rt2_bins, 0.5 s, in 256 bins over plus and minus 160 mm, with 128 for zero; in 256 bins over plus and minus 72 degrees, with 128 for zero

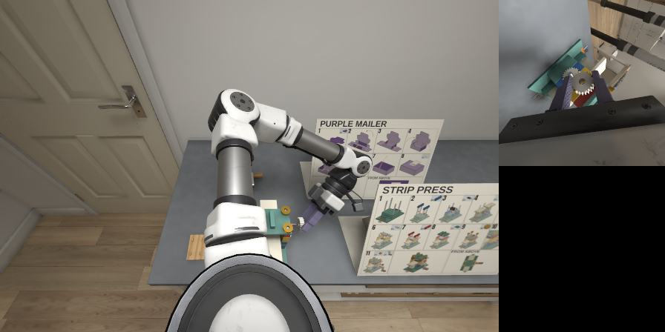R 495 -161 111, -50 58 -64, -79 0 62, 35. Base. Head 0 50. Camera 247 0 672, 64 0 -77, 0 -100 0

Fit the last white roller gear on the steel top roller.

0 128 137 126 129 129 129 255 128 128 128 128 128
